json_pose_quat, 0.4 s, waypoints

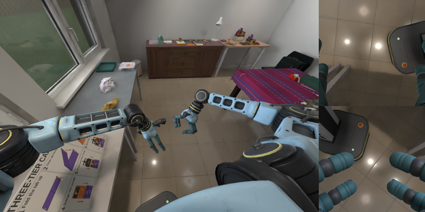R 361 -271 233, -17 60 -78, 96 28 0, 34, tips 19 -25 109, 19 25 109, -19 25 110, -19 -25 110. L 375 -142 241, -10 -38 -92, -97 25 0, 112, tips 19 66 131, 19 -66 131, -19 -66 131, -19 66 131. Base. Head -25 46. Camera 127 -38 753, 63 -29 -72, -42 -91 0
{"right": {"position": [0.361, -0.271, 0.233], "rotation": [0.263, -0.567, -0.755, -0.199], "gripper": 0.034, "thumb": [0.019, -0.025, 0.109], "index": [0.019, 0.025, 0.109], "middle": [-0.019, 0.025, 0.110], "ring": [-0.019, -0.025, 0.110]}, "left": {"position": [0.375, -0.142, 0.241], "rotation": [0.159, 0.598, -0.776, 0.124], "gripper": 0.112, "thumb": [0.019, 0.066, 0.131], "index": [0.019, -0.066, 0.131], "middle": [-0.019, -0.066, 0.131], "ring": [-0.019, 0.066, 0.131]}, "base": [0.000, 0.000, 0.000], "head": [-0.435, 0.798]}

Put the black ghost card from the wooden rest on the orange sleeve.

{"right": {"gripper": 0.033, "ring": [-0.019, -0.025, 0.109]}, "base": [0.101, -0.006, -0.017], "head": [-0.434, 0.798]}
